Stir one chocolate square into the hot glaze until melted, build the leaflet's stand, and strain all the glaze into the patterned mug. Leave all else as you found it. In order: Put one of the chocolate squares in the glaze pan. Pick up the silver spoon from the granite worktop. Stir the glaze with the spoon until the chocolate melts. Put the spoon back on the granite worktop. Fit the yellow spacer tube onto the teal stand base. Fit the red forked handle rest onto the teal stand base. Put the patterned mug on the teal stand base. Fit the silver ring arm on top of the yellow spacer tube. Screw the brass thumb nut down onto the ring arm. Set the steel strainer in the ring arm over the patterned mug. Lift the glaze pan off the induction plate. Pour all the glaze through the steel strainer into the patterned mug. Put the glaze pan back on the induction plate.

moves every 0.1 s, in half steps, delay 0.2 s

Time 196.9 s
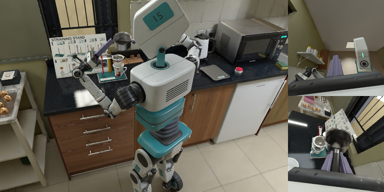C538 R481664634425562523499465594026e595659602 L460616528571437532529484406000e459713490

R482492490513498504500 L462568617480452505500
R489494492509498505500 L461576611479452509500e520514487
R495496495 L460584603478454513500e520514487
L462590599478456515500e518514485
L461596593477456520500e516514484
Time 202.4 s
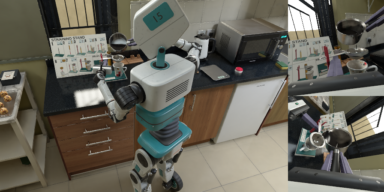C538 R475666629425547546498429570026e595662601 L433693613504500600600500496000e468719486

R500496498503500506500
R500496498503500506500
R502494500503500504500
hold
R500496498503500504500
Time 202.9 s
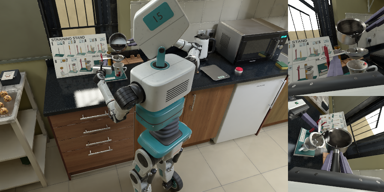C538 R475666629425546547499427568026e595662601 L433693613504500600600500496000e468719486

R500496498505500503500
Re502492500
hold
hold
hold
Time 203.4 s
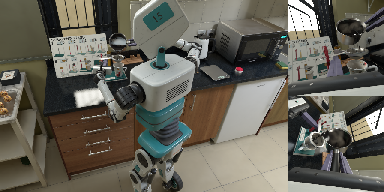C538 R475666629425545548498426567026e595662601 L433693613504500600600500496000e468719486

hold
R502494500
hold
R502494498
hold
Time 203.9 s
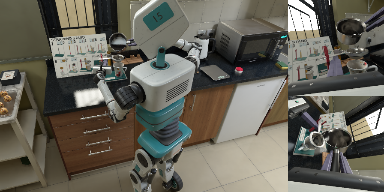C538 R475665629425545548498426567026e596662601 L433693613504500600600500496000e468719486

hold
hold
hold
hold
hold
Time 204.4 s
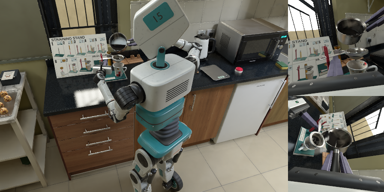C538 R475665629425545548498426567026e596662601 L433693613504500600600500496000e468719486

hold
hold
hold
hold
hold
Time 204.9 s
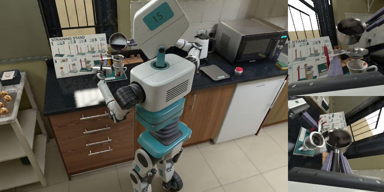C538 R475665629425545548498426567026e596662601 L433693613504500600600500496000e468719486

hold
hold
hold
hold
hold
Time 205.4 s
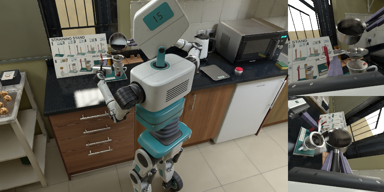C538 R475665629425545548498426567026e596662601 L433693613504500600600500496000e468719486

hold
L500490500
L500482500e490498501
Le490498499
hold
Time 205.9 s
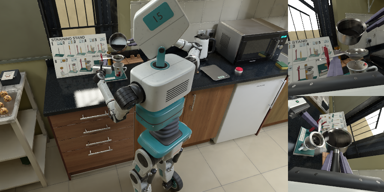C538 R475665629425545548498426567026e596662601 L433692613504500600600500496000e468719486

L500498498
hold
R500496498503500504500
hold
hold
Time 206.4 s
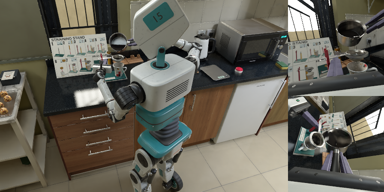C538 R475665629425545548498426567026e596662601 L433691613504500600600500496000e467719486

hold
hold
hold
hold
hold
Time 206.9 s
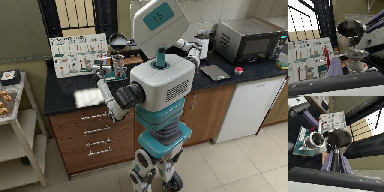C538 R475665629425545548498425566026e596662601 L433691613504500600600500496000e467719486

R502494500503500504500
hold
R500496498
R500496498
hold
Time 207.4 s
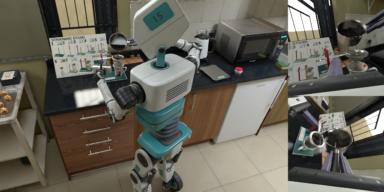C538 R475665629425544549498425566026e596662601 L433691613504500600600500496000e467719486

hold
hold
hold
L502498500506500501500
L502496502510500501500
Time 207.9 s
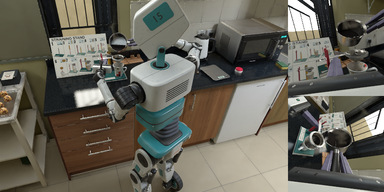C538 R475665629425544549498425566026e596662601 L433691613504500600600500496000e467719486

L500498500502500500500
L500500498492500501500
L502502498486500500500
L502502498486500500500
L500498500498500500500
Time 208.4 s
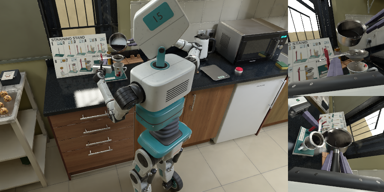C538 R475665629425544549498425566026e596662601 L433691613504500600600500496000e466719486

R500494498503500504500 L500496500510500501500
L500498500514500500500
R500496498 L500498500510500499500
L500500498496500501500
L502502498486500500500
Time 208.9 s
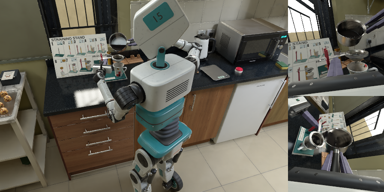C538 R475665629425544549498424565026e596662601 L433691613504498600600500496000e466719486

L502496498498500500500
L500496500512500500500
L500502500502500500500
L500502498488500500500
R502494498503500504500 L500496498498500500500
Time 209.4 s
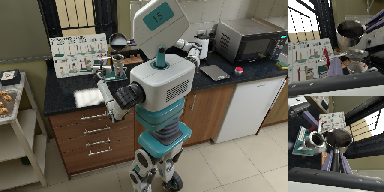C538 R475665629425544549498424565026e596662601 L433692613504498600600500496000e466719485

L500496500512500500500
L500502500502500500500
R500496500 L500502498488498500500
L500496498498498500500
L500496500514500500500
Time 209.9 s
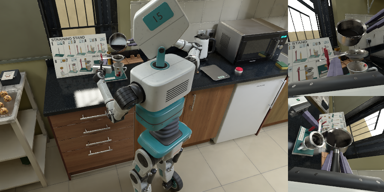C538 R475665629425544549498424565026e596662601 L433691613504501600600500496000e465719485

L500500500504500499500
L500502498488500500500
L502496498498500500500
R500496498503500504500 L500496500512500500500
L500500500508500499500
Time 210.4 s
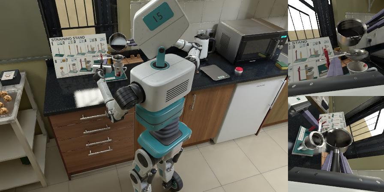C538 R475665629425544549498424565026e596662601 L433691613504502600600500496000e465719485

L500500498496500501500e492498497
L500500498494500501500
R500494500
hold
hold
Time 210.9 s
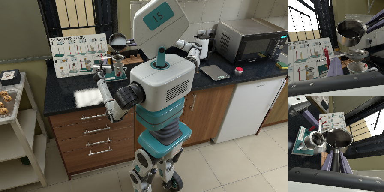C538 R475665629425543550498423564026e596662601 L433691613504500600600500496000e464719484

hold
R500496498503498504500
R500496500
R502496500
hold
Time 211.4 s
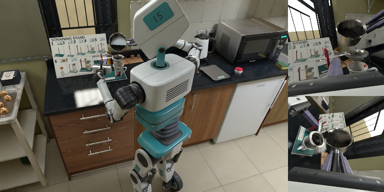C538 R474665629424543549497423563026e596662601 L433691613504500600600500496000e464719484

hold
hold
hold
hold
R500496500
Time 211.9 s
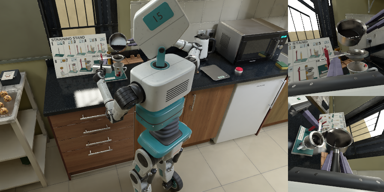C538 R475665629424543549498423563026e596662601 L433691613504500600600500496000e464719484

hold
hold
hold
hold
hold
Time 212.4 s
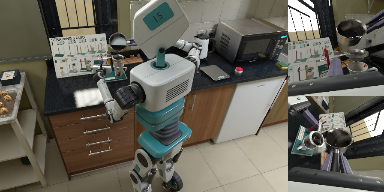C538 R475665629424543549498423563026e596662601 L433691613504500600600500496000e464719484

hold
hold
hold
hold
hold
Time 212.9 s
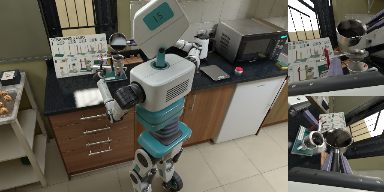C538 R475665629424543549498423563026e596662601 L433691613504500600600500496000e464719484

hold
hold
hold
hold
hold
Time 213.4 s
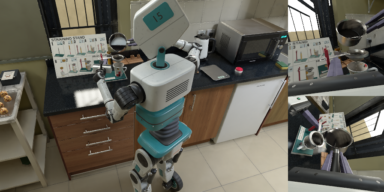C538 R475665629424543549498423563026e596662601 L433691613504500600600500496000e464719484

hold
R500494500503498504500
hold
hold
hold
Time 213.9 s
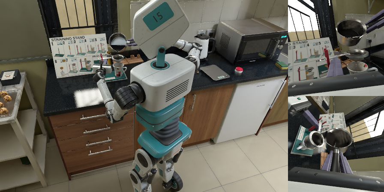C538 R475665629424542549497422563026e596662601 L433691613504500600600500496000e464719484

hold
R500496498503500504500
hold
hold
R500494500500498502500
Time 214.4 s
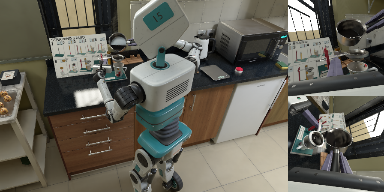C538 R475665629424542549497422562026e596662601 L433691613504500600600500496000e464719484

R500494500
R500494500503500504500
hold
hold
hold
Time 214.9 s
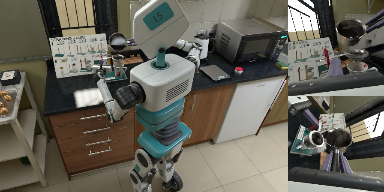C538 R474665629424542549496421562026e596662601 L433691613504500600600500496000e464719484

hold
R500496500503498504500
hold
hold
hold
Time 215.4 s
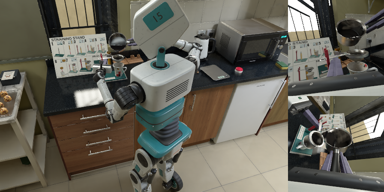C538 R474665629423542549496421561026e597662601 L433691613504500600600500496000e464719484

hold
hold
hold
R500494500503498504500
hold
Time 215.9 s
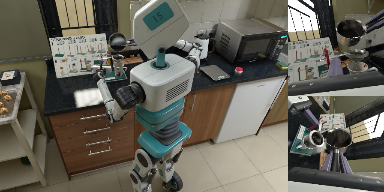C538 R474665629423542549496421561026e597662601 L433691613504500600600500496000e464719484

hold
hold
hold
hold
R500496498503500504500
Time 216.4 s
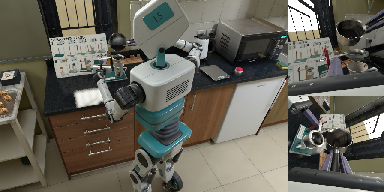C538 R474665629423541548495420560026e597662601 L433691613504500600600500496000e464719484

hold
hold
R500494500501498504500
R500494500
hold
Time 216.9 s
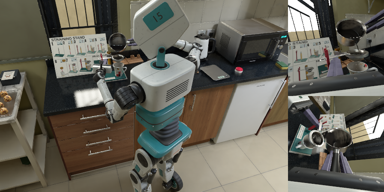C538 R474665629423541549495420560026e597663601 L433691613504500600600500496000e464719484

R500496500503500504500
hold
hold
hold
hold
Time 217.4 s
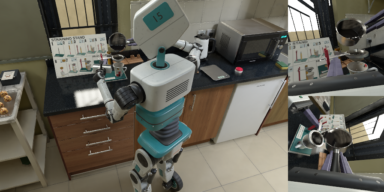C538 R474665629422540548495419559026e598663601 L433691613504500600600500496000e464719484

R500496500502498502500
hold
hold
R502494498
hold
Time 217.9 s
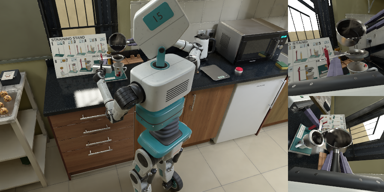C538 R474665630422540548494419558026e598662601 L433691613504500600600500496000e464719484

hold
hold
hold
hold
hold
